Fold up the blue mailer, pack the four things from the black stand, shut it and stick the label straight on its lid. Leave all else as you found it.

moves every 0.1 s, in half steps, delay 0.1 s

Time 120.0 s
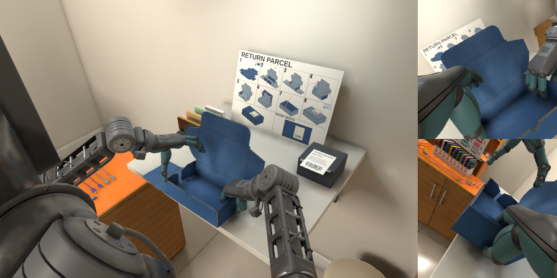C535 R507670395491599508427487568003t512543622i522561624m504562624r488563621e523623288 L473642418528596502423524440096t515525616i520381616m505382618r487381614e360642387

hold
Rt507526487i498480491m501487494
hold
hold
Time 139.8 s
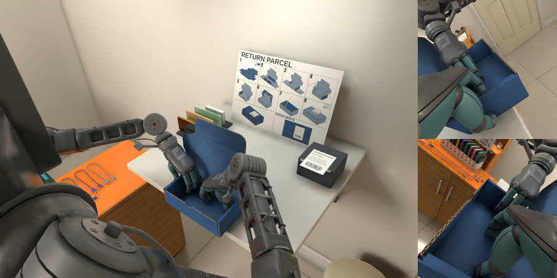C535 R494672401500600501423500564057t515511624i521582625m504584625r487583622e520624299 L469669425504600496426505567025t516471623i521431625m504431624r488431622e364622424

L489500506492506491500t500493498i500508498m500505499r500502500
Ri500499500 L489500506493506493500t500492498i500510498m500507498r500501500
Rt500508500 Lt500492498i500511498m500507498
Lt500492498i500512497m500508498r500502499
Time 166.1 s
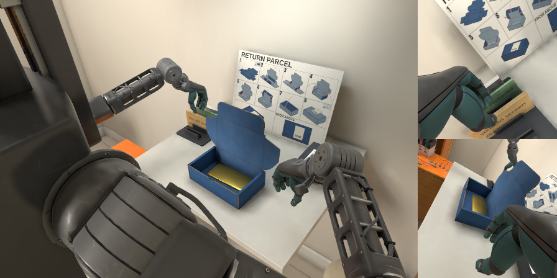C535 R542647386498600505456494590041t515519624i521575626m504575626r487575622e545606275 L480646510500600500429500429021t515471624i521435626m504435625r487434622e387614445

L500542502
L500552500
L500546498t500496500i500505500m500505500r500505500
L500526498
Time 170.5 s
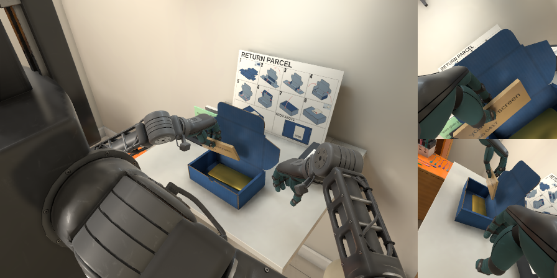C535 R542647386497600505456494590041t515519624i521575626m504575626r487575622e545606275 L497637439531591529434542438003t516465624i522446626m504448624r487451622e380638414

L540546466513498485500e506514466
L521564482518498480500
L509572494522500477500
L502564502518502480500
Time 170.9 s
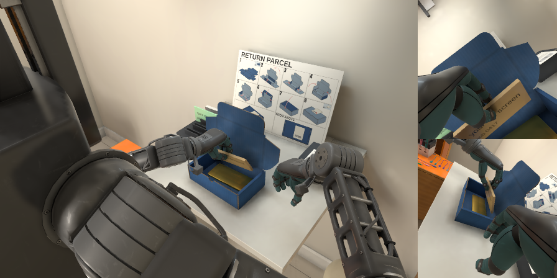C535 R542647386498600505456494590041t515519624i521575626m504575626r487575622e545606275 L505647434540584538440555442003t516465624i522446626m504448624r487451622e383641408

L502550502513502485500
L503538504508500490500
L502534502507500493500t499484495i498510496m501502500r501504498
L500520502t499494499i499504499m500501500r500501499
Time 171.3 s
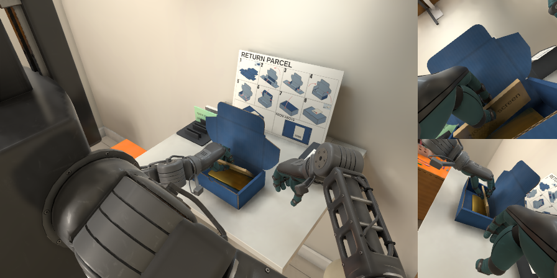C535 R542647386498600505456494590041t515519624i521575626m504575626r487575622e545606275 L506657434548576545445565448003t516465624i522446626m504448624r487451622e378642403

L498510500498498502500t500501500i500499500m500499500r500499500
L500500502496496503500t500502499i501496500m499497499r500497500
L502498500494496503500t500498499i501500500m500500499r500501500
L500500500495496505500t500500499i500498500m500498500r500499500
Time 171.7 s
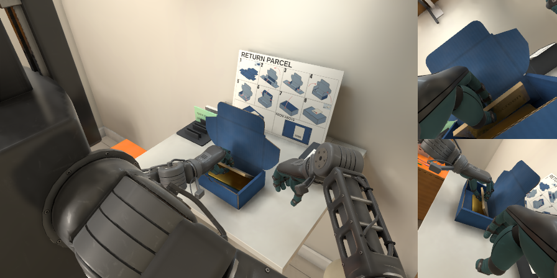C535 R542647386498600505456494590041t515519624i521575626m504575626r487575622e545606275 L506659434547576545446565447008t516468624i522444626m503446624r487448622e378643402

L500500500497496505500t500506500i500491500m500492501r500490500
L500500500497496505500t500509500i499489500m500489501r500486499
L500500498495496505500t500506500i499493500m500492501r501487499
L500502498493498505500t500505500i499494499m500492500r500490499
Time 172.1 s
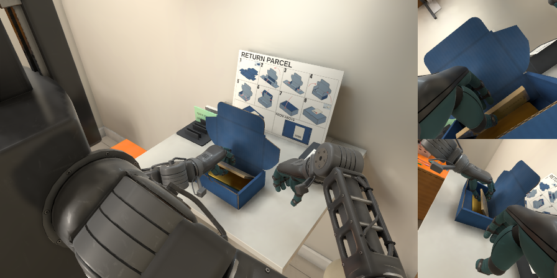C535 R542647386498600505456494590041t515519624i521575626m504575626r487575622e545606275 L506659434543579544445562444022t516474624i522436626m503438625r487438622e379643401

L500508498491500508500t500503500i500495499m500494500r500493500
L500514500490500510500t500505500i500494500m501494500r500494500
L500516500490500512500t500505500i500494500m501494500r500495500
L498520498488500513500
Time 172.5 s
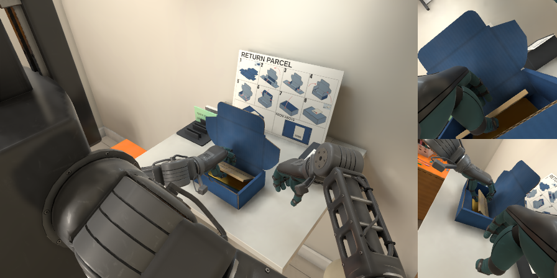C535 R542647386498600505456494590041t515519624i521575626m504575626r487575622e545606275 L505661434538584539442554440034t515479624i521430625m504430625r488429621e381643401

L497522496488500511500t500503500i500496500m500496500r500497500
L495522497490500510500i500498500
L495518497491500508500t500502500i500498500r500498500e504498507
L497506496493500505500
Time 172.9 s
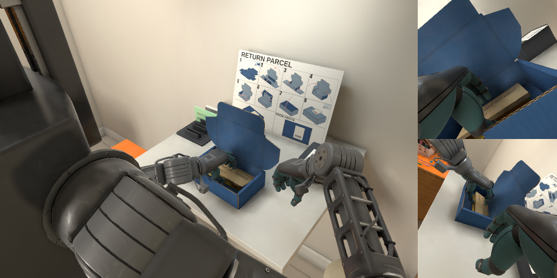C535 R542647386498600505456494590041t515519624i521575626m504575626r487575622e545606275 L504666433531589533438545436042t515483624i521426625m504426625r488425621e382643401

L498488498
L500454498498500502500t500498500
L494430503t500498500r500501500
L476438523497500505500t500493500i500503500m500501500
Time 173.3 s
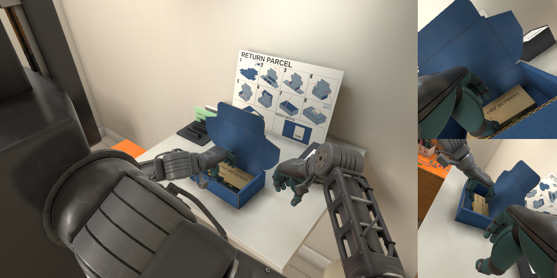C535 R542647386498600505456494590041t515519624i521575626m504575626r487575622e545606275 L504661432529591530437542435043t515482624i521425625m504425625r487424621e383643403

L452464548493502507500t500496500i500504500m500503500r500503500e467486541
L430478571490502510500t500494499i500503500m500502500e448476555
L419478583488502513500t500498500i500503500m500504500r500504500e439468561
L415476586486502513500t500495500m500501500e434462560
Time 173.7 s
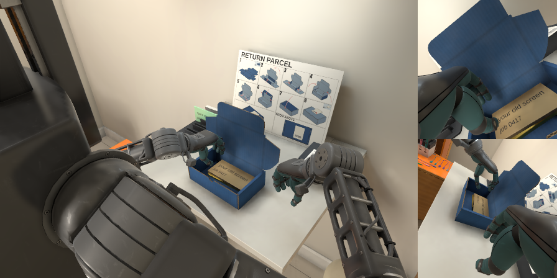C535 R542647386497600505456494590041t515519624i521575626m504575626r487575622e545606275 L493653443525594525434535433034t516477624i521428625m504428625r487427621e378640410

L415476586487504515500t499498500i500504500m500504500r500504500
L413474586487504515500t500498500i500502500m500501500
L415474586486502513500t500492498i500505499m500503499r500504500
L423478586486502513500t500499500i500501500m500501500
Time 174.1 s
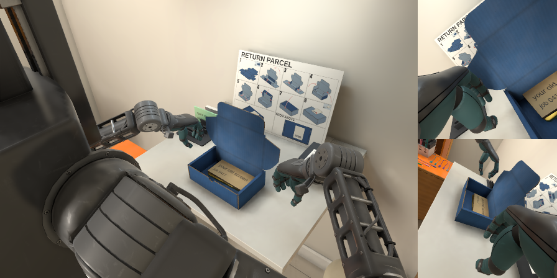C535 R542647386497600505456494590041t515519624i521575626m504575626r487575622e545606275 L475648460516597516430523432028t515474624i521432625m504431625r487431621e364631422

L436480588488502513500t500494499i500504500m500502500r500503500
L463486593490502510500t500503501i500498501m500499501
L494492595492502510500t500494499i500503499m500501500
L528500599491502508500t500502501i500501500m500503500
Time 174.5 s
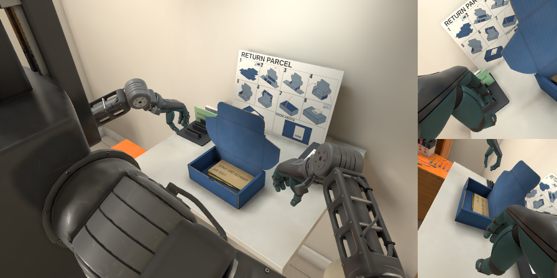C535 R542647386497600505456494590041t515519624i521575626m504575626r487575622e545606275 L464644478508599508428511432022t515470623i521434625m504432625r488435621e357622431

L552502600493500507500t500496499i500504499m500502499
L565506601495500505500t501489497i500507499m500504499
L571508602497500505500t500499500i499500500m500501500
L571510602497502505500t500495499i500501500m500502500
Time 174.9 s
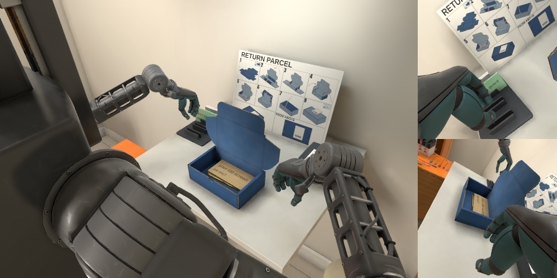C535 R542647386498600505456494590041t515519624i521575626m504575626r487575622e545606275 L474645498504600502427504432010t516463622i521440624m504435624r488435621e373619440

L570510598499502504500t499509502i500496501m500499501
L559508584499500504500
L545506564
L525504536500500502500t500503501
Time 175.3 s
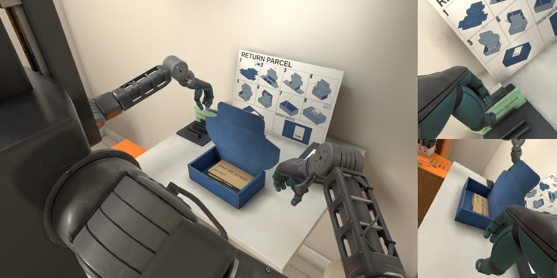C535 R542647386498600505456494590041t515519624i521575626m504575626r487575622e545606275 L487646517500600499426500433019t515469624i521436625m504435625r488435621e395612446

hold
L502502500
hold
L500504500
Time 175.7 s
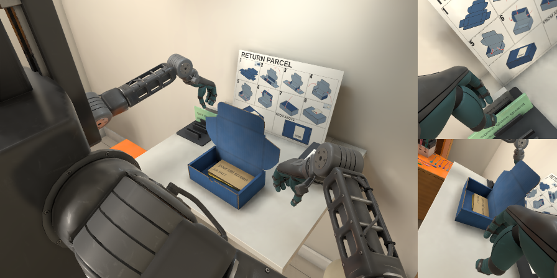C535 R542647386498600505456494590041t515519624i521575626m504575626r487575622e545606275 L489647520500600500426500433021t515471624i521436625m504435625r488435621e402609447

L500522502500498500500
L500542502
L502552500500498500500
L502546500t500495500i500504500m500505500r500504500
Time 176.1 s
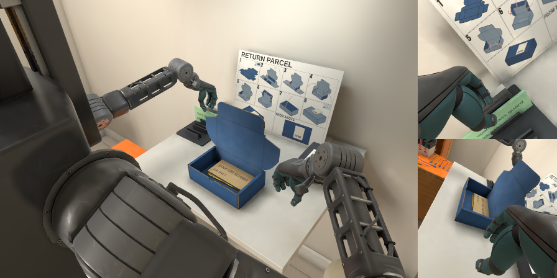C535 R542647386498600505456494590041t515519624i521575626m504575626r487575622e545606275 L489652520500600499427500432021t515471624i521436625m504435625r488435621e402610447

L500528500
Lt500495500i500504500m500505500r500504500
Lt500496500i500504500m500505500r500504500
Lt500496500i500504500m500505500r500504500
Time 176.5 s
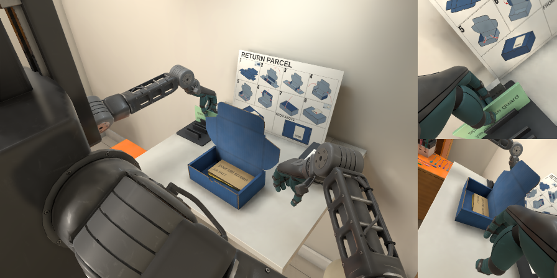C535 R542647386498600505456494590041t515519624i521575626m504575626r487575622e545606275 L489657520500600500427500432011t515466624i521440625m504440625r488439621e403611445

Lt500496500i500504500m500505500r500505500
Lt500501500i500504500m500505500r500505500
Lt500501500i500504500m500505500r500505500
Li500505500m500504500r500505500
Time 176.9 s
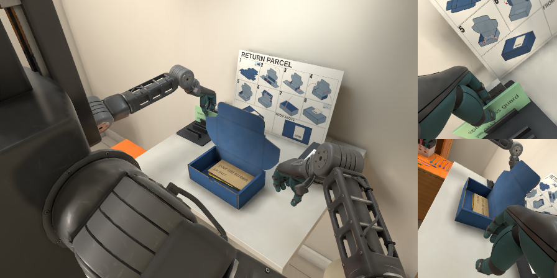C535 R542647386498600505456494590041t515519624i521575626m504575626r487575622e545606275 L489657520500600500427500432004t515465625i521445625m504446626r487445621e403611445

Lt500497499i500501500m500500499r500506500
L500496500t501489496i500503498m500501498
L500474500t502481493i499507496m500503497
L500446500t502478491i499510495m500506497r501504498
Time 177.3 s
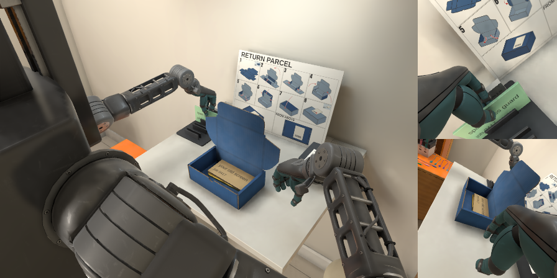C535 R542647386498600505456494590041t515519624i521575626m504575626r487575622e545606275 L489657520500600500427500432001t515464624i521447625m504448625r487450622e403611445

L498430498t502480493r501505498
L492434489502500498500i499511496
L470450463505500495500t501481493i499512495r500503499
L444468436507500493500e398534488
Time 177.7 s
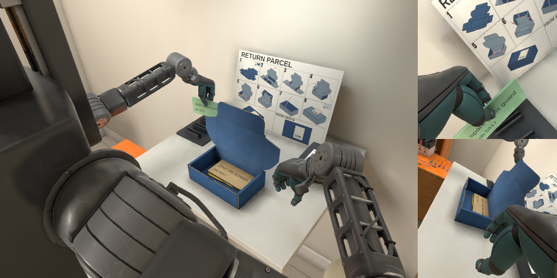C535 R542647386498600505456494590041t515519624i521575626m504575626r487575622e545606275 L488643519501600501427502432000t516462624i520445625m504449624r488452621e400610447

L426480413508500490500r500501499
L420482406510500488500
L419482402511500486500
L419484402511500486500
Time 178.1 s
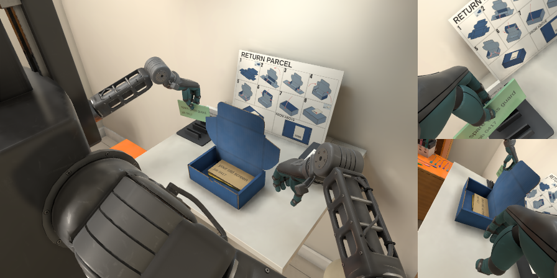C535 R542647386497600505456494590041t515519624i521575626m504575626r487575622e545606275 L474638502509599509428512432000t516462624i520446625m504449624r487452621e377617443

L428486402510500488500
L442486403508500490500
L475488405508500490500
L508494407508500490500t500482493
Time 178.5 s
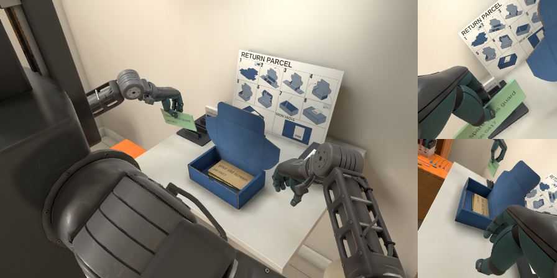C535 R542647386497600505456494590041t515519624i521575626m504575626r487575622e545606275 L461635482517597516429524434000t516462624i520446625m504449624r487452621e353618433

L545498410508500490500
L570500411508500490500
L587502412508500490500
L591502413508500490500
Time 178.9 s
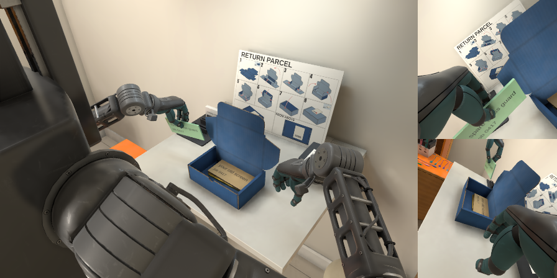C535 R542647386498600505456494590041t515519624i521575626m504575626r487575622e545606275 L471635464524595522431533435000t516462624i520446625m504449624r487452621e355625426

L591504413507500493500
L587502416507502493500t499482493
L576502428507502493500
L558502444505500495500
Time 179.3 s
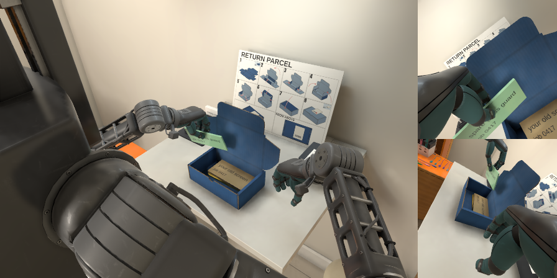C535 R542647386498600505456494590041t515519624i521575626m504575626r487575622e545606275 L489635447529592527433540437000t515462624i520446625m504449624r487452621e372636418

L533502469504500497500
L512500489
hold
hold
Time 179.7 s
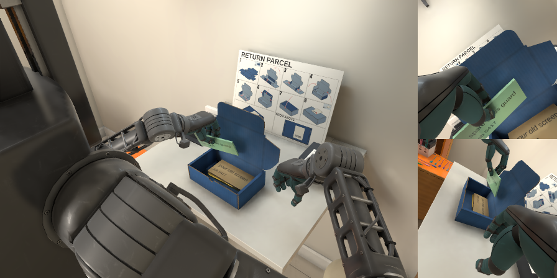C535 R542647386498600505456494590041t515519624i521575626m504575626r487575622e545606275 L495636441531591529434542438000t515462624i520446625m504449624r487452621e380639414

L520504478
L541512459500500498500e537508482
L550528455507500493500
L540546468513498485500
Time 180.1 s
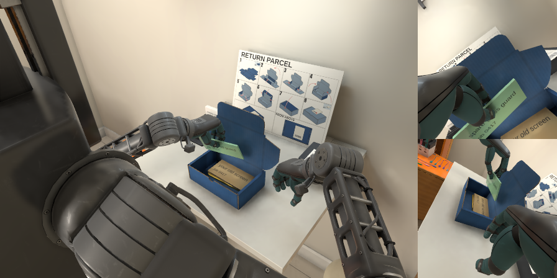C535 R542647386498600505456494590041t515519624i521575626m504575626r487575622e545606275 L501637436532590529434543438000t515462624i520446625m504449624r487452621e384640412

L521564484518498480500
L509572496522500475500t498482492i500513494
L502564502518502480500
L502550502513502485500
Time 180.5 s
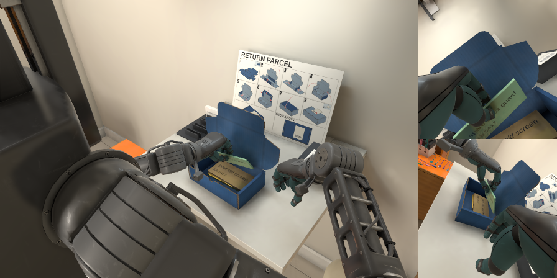C535 R542647386498600505456494590041t515519624i521575626m504575626r487575622e545606275 L505650434543580541442560445000t515462624i520446625m504449624r487452621e381642405

L502538502508500490500e488502490
L502534502507500493500t499486495i501509497m501503499
L500522502504498497500t500495499i500503499m500501500r500501500
L500510502498498502500t500501500i500499500m500499500r500499500
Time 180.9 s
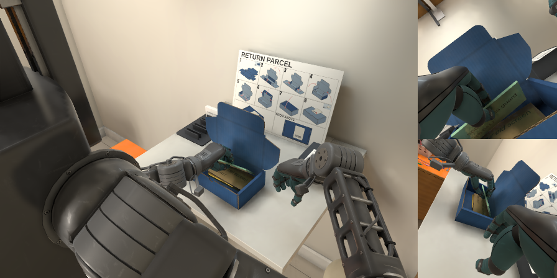C535 R542647386498600505456494590041t515519624i521575626m504575626r487575622e545606275 L506657435548575546446567449000t515463624i520447625m504449624r487451621e378643402

L502500502495496505500t500502500i499496500m499497500r500497500
L502498502495496505500t500498499i500499500m500500499r500500499
L500498500495496505500t500500499i500498500m500498500r500499500
L500500500494496503500t500505499i500494500m500492500r499491501
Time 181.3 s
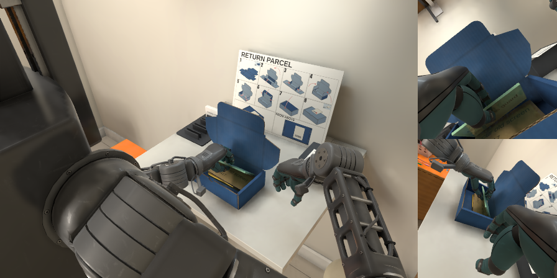C535 R542647386498600505456494590041t515519624i521575626m504575626r487575622e545606275 L506658435545577545445563446004t515465624i520445625m504447624r487450621e379643401

L500500500496496503500t500510500i500490501m500487501r500483500
L500502500495498505500t500507501i501493501m500491501r501487500
L500506500491498508500t500508501i501491501m500490501r501488500
L500510500490498510500i501494500
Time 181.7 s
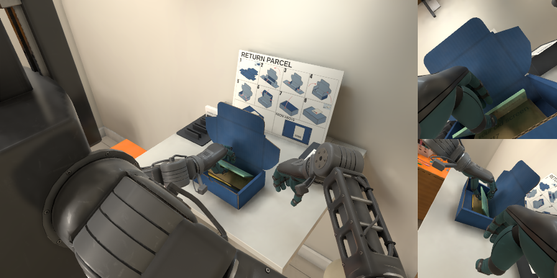C535 R542647386498600505456494590041t515519624i521575626m504575626r487575622e545606275 L506658434542580543444560442022t515473624i520436625m504436625r487435621e380643400

L500516498488500513500t501506500i500493500m500493500r500493500
L497520496486500513500r500497500
L495522497488500513500t500504500i500496500m500496500r500496500
L495522495490500510500t500504500i500496500m500496500r500497500
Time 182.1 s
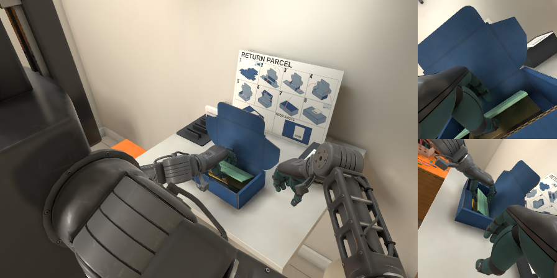C535 R542647386498600505456494590041t515519624i521575626m504575626r487575622e545606275 L505662434535587535440549437036t515479624i521428626m504428625r487428622e382643401

L495518493491500508500r500497500
L495508493493500507500
L495474497
L494442503498500502500m500501500e505496517
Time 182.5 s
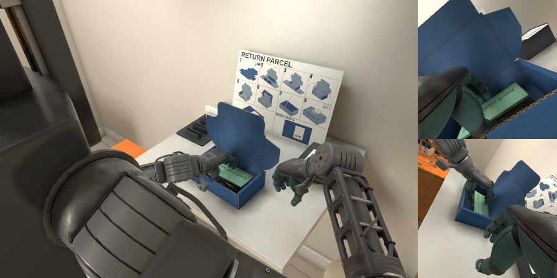C535 R542647386498600505456494590041t515519624i521575626m504575626r487575622e545606275 L504665432529591531437542435043t515483624i521425626m504425625r487425622e383643401

L478444523496500503500t500498500i500501500
L454466546493502507500m501500500r500501500
L430478569490502510500t500494500i500503500m500501500
L418476581488502513500t500499500i500501500m501500500r500502500
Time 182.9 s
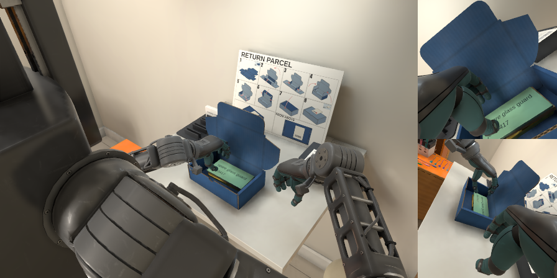C535 R542647386498600505456494590041t515519624i521575626m504575626r487575622e545606275 L498655438527592528436538434041t515481624i521426626m504425625r487425622e381642405

L415472586486502513500t500495499i500503499m500502499e435462566
L415472586486504513500t500499500i500501500m500501500r500502500
L415472586486504513500t500495500i500503500
L415474586487502515500t500501500i500500501m500502500
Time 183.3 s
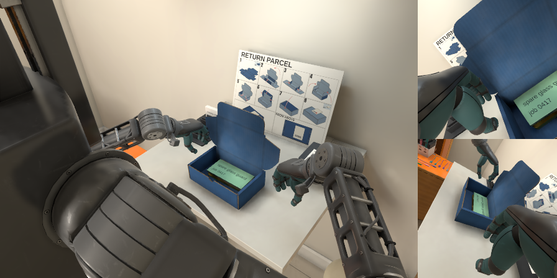C535 R542647386497600505456494590041t515519624i521575626m504575626r487575622e545606275 L480650455519596518431526432035t515477624i521428625m504427625r487427622e368635418

L423476586487502515500t500497500i500502500m500501500r500501500
L436480588488502513500t500502500i501500500m500502500
L461486589490502510500
L490492592491500508500i500499500
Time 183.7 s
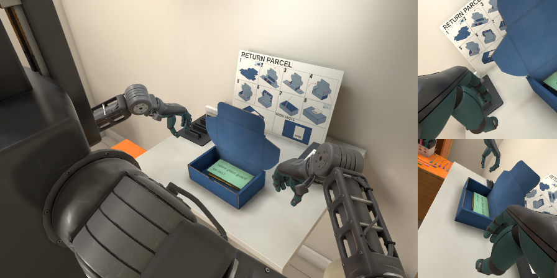C535 R542647386497600505456494590041t515519624i521575626m504575626r487575622e545606275 L465645472510599510428514432032t515476624i521430626m504428625r487428622e358625428

L525500595493498507500
L550508598495498505500
L566512599497498505500
L571514600497498505500
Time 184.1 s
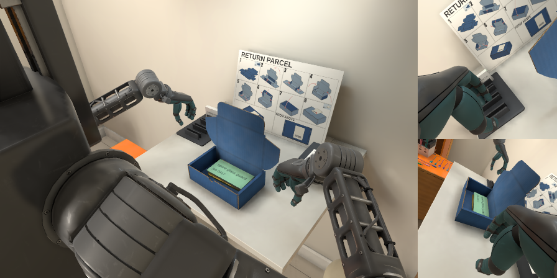C535 R542647386498600505456494590041t515519624i521575626m504575626r487575622e545606275 L470645492505600504428507431034t515478624i521429626m504429625r487428622e367621436

L573514600497498505500
L571514600498498502500
L568514595498496502500
L564514589499496504500
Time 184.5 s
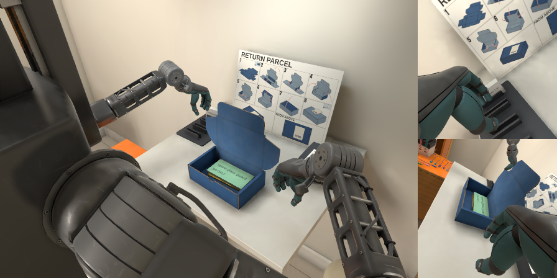C535 R542647386498600505456494590041t515519624i521575626m504575626r487575622e545606275 L484648513503600501429503430034t515478624i521429626m504429625r487428622e390617443

L558510578499498504500
L548508566
L529508543
L512506518
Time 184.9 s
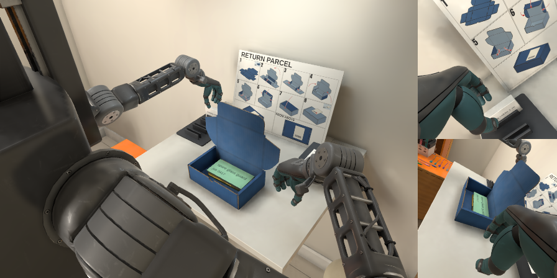C535 R542647386498600505456494590041t515519624i521575626m504575626r487575622e545606275 L495650528500600499430500429034t515478624i521429626m504429625r487428622e412604447

hold
hold
L500522500500498500500
L500544502
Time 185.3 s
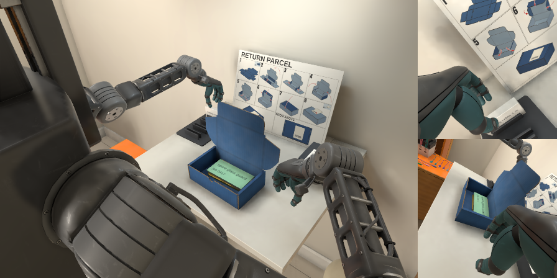C535 R542647386498600505456494590041t515519624i521575626m504575626r487575622e545606275 L496651529500600500430500428034t515478624i521429626m504429625r487428622e415601448

L500554500500498500500
L500544498t500496500i500506500m500504500r500505500
L500526500
L500510500t500496500i500506500m500505500r500505500
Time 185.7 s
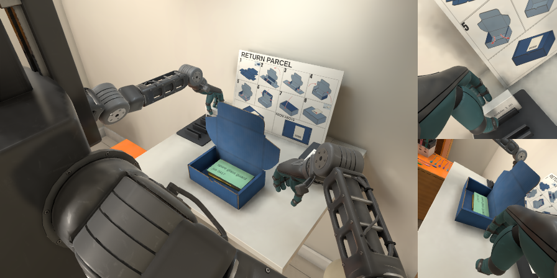C535 R542647386498600505456494590041t515519624i521575626m504575626r487575622e545606275 L496660529500600500431500428030t515476624i521432626m504431625r487431622e417602446

Lt500496500i500506500m500505500r500505500
Lt500496500i500506500m500505500r500505500
Lt500496500i500506500m500505500r500505500
Lt500496500i500506500m500505500r500505500
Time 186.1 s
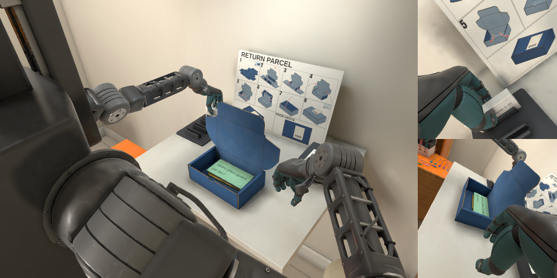C535 R542647386498600505456494590041t515519624i521575626m504575626r487575622e545606275 L496661529500600500431500428018t515471624i521439626m504437625r487437622e418602446

Lt500496500i500506500m500505500r500505500
Lt500501500i500501499m500505500r500505500
Lm500505500r500505500
Lt500497499i500504499m500500499r500507500
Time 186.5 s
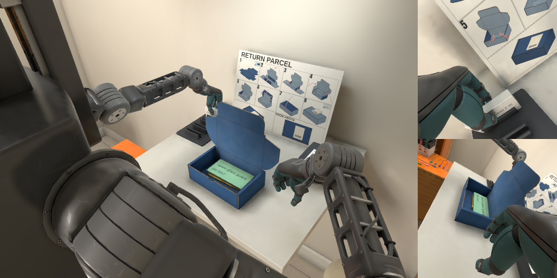C535 R542647386498600505456494590041t515519624i521575626m504575626r487575622e545606275 L496661529500600500431500428014t515471625i521442626m504442625r487443622e418602446

Lt500488497i500508498m500500499
Lt501480494i499513496m500502498r501503499
Lt502475492i499514495m500505498r501505498
hold
